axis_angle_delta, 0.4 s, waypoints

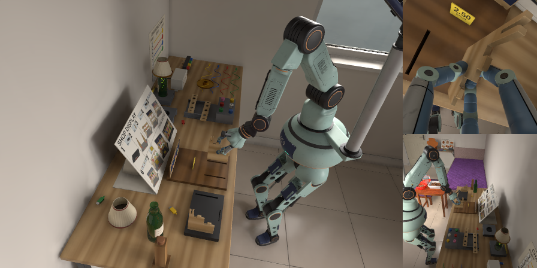R 442 38 100, 54 -22 -81, -37 -93 1, 0, tips 0 -11 146, 4 4 145, -6 5 145. Base. Camera 793 870 971, -22 -72 -66, -97 22 9

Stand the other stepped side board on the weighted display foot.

position: 7.0 13.7 1.4; rotation: -0.99 0.00 -0.11 8.3; gripper: 2.5; thumb: 0.0 2.4 -1.5; index: -2.6 -1.7 -2.5; middle: 2.6 -1.6 -2.3
base: 0.0 0.0 0.0
